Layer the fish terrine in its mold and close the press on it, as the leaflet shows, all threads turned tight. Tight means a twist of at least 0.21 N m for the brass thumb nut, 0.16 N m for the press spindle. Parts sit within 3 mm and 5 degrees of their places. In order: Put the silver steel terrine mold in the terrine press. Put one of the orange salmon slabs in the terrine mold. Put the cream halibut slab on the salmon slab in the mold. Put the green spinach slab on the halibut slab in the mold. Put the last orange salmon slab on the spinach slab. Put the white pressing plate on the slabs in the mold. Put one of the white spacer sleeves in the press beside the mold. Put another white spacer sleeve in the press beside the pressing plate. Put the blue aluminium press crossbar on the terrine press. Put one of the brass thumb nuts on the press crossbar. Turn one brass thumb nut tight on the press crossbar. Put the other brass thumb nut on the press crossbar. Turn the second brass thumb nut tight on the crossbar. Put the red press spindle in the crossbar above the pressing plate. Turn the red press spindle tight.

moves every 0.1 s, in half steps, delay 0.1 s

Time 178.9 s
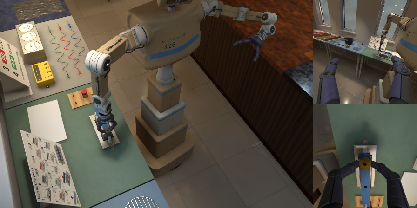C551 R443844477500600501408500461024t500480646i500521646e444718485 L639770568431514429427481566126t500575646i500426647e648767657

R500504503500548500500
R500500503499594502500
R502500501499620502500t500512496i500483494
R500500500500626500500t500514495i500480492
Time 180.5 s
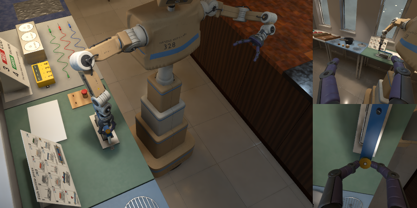C551 R443846476500600500585500552021t500481645i500519646e422728497 L639770568431514429427481566126t500575646i500426647e648767657

R498498506500624500500
R498498506500624500500
R498498506500626500500
R499498507501626498500
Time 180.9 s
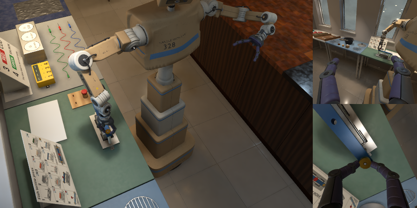C551 R442846475500600499598500478021t500481645i500519646e420730499 L639770568431514429427481566126t500575646i500426647e648767657

R500498506501628498500
R500498506500624500500
R502498504500628500500
R503498505500616500500
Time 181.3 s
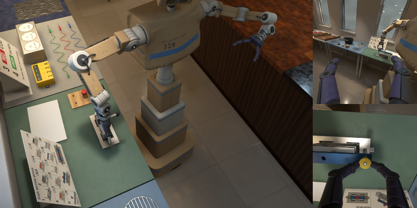C551 R442846476499600500534500406021t500481645i500519646e419732500 L639770568431514429427481566126t500575646i500426647e648767657

R503498503500578500500
hold
R503498500498506499500
hold
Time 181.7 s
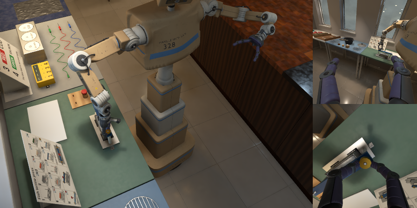C551 R442846477499600501479501402021t500481645i500519646e418733501 L639770568431514429427481566126t500575646i500426647e648767657

hold
Rt500517493i500475489
Rt500506498i500491497
Rt500499500i500501500
Rt500497500i500503500
Rt500496500i500504500
R502498501
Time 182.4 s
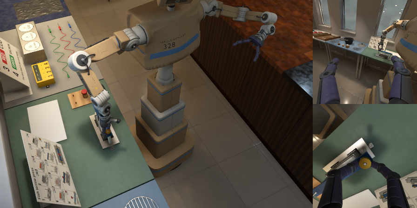C551 R442846477499600500478500402026t500479646i500521646e418733501 L639770568431514429427481566126t500575646i500426647e648767657

hold
Rt500499500
Rt500498500i500501500
R499496502i500502500
R502494501501492498500
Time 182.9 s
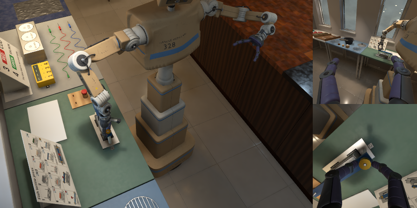C551 R442846476499600500479500402033t500475646i500524646e418733501 L639770568431514429427481566126t500575646i500426647e648767657

R502494501501450498500e504490495
R502494501498404499500
R500496503498378499500
R500498503500374500500
